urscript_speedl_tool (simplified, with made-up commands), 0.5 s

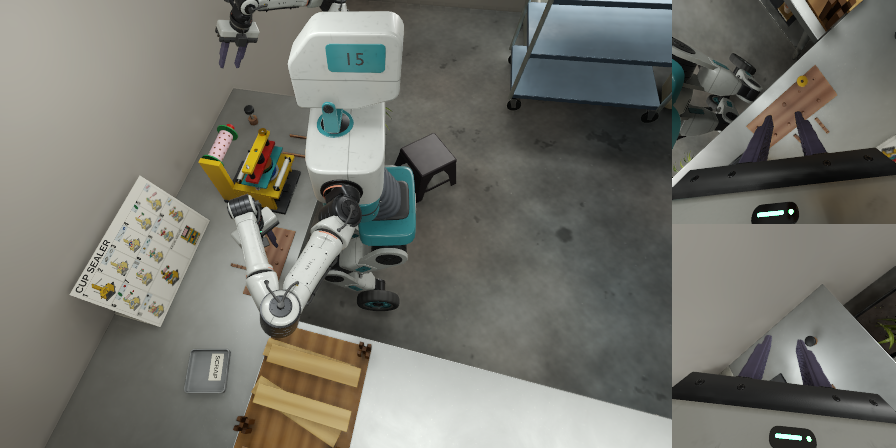R -464 899 1124, -50 86 4, 78 44 45, 46. L -315 1075 475, 0 100 0, -75 0 -66, 41. Base. Camera 1209, -8 89 46, 100 9 0

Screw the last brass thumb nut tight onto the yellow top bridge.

right: speedl(in_tool([0.000, 0.000, 0.000, 0.00, 0.00, 0.00]), a=5)
right: rq_move(163)
left: speedl(in_tool([0.070, 0.072, 0.069, 0.00, 0.01, -0.72]), a=5)
left: rq_move(167)
set_base([0.000, 0.000, 0.000])
